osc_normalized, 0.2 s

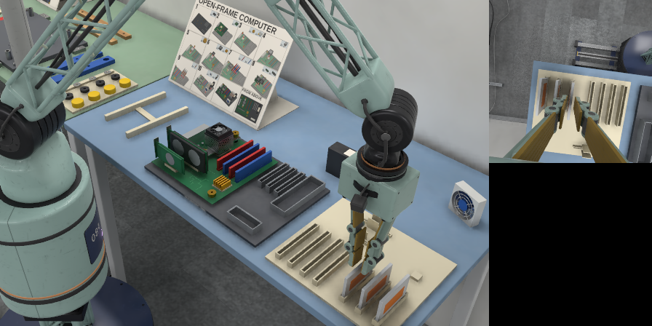R 765 -251 878, 0 0 -100, -71 71 0, 19. Base. Camera 521 -1058 1744, 0 79 -61, 100 0 1

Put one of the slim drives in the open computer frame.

[0.001, 0.000, -0.035, 0.000, 0.000, 0.000, 0.78, 0.000, 0.000, 0.000]
